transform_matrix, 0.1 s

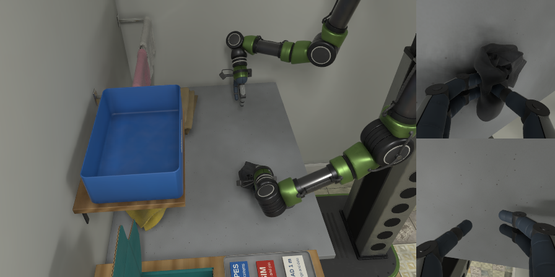R 438 -316 97, -2 17 -98, 9 -98 -17, 39, tips 0 -29 145, 12 28 146, -12 28 146. L 419 85 30, 0 -56 -83, 1 -83 56, 9, tips 0 14 143, 12 -12 145, -12 -12 145. Base. Camera 599 876 1001, -1 -73 -68, -100 4 -3
right matrix: 0.996 0.086 -0.017 0.438 0.088 -0.981 0.172 -0.316 -0.002 -0.173 -0.985 0.097; gripper: 0.039; thumb: 0.000 -0.029 0.145; index: 0.012 0.028 0.146; middle: -0.012 0.028 0.146
left matrix: 1.000 0.006 0.000 0.419 0.005 -0.832 -0.555 0.085 -0.004 0.555 -0.832 0.030; gripper: 0.009; thumb: 0.000 0.014 0.143; index: 0.012 -0.012 0.145; middle: -0.012 -0.012 0.145
base: 0.000 0.000 0.000

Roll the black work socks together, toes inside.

right matrix: 0.996 0.086 -0.016 0.438 0.088 -0.981 0.173 -0.316 -0.001 -0.174 -0.985 0.097
left matrix: 1.000 0.020 0.011 0.419 0.022 -0.932 -0.361 0.080 0.003 0.361 -0.932 0.045; gripper: 0.000; thumb: 0.000 0.007 0.141; index: 0.012 -0.007 0.143; middle: -0.012 -0.006 0.143
